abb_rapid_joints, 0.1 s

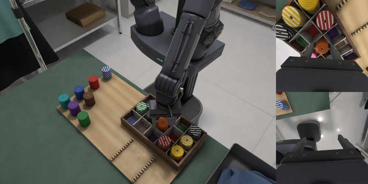R joints -10 -13 -13 121 -24 73 5, 281 -301 261, 0 0 -100, 0 -100 0, 110. L joints -5 35 -30 103 -4 39 33, 442 334 72, 0 0 -100, 76 -65 0, 57. Torso joints 502. Base. Camera 806 611 780, -43 -49 -76, -75 66 -1
T_ROB_R: MoveAbsJ [-10.1,-13.4,-12.7,121.0,-24.1,72.8,5.1], vmax, fine, tool0;
T_ROB_R: g_MoveTo 110.0;
T_ROB_L: MoveAbsJ [-5.2,35.0,-29.8,103.1,-3.8,39.0,33.3], vmax, fine, tool0;
T_ROB_L: g_MoveTo 56.6;
Set_torso [501.7];
Set_base [0.0,0.0,0.0];

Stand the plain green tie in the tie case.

T_ROB_L: MoveAbsJ [-5.8,34.1,-30.1,103.2,-4.0,39.9,33.5], vmax, fine, tool0;
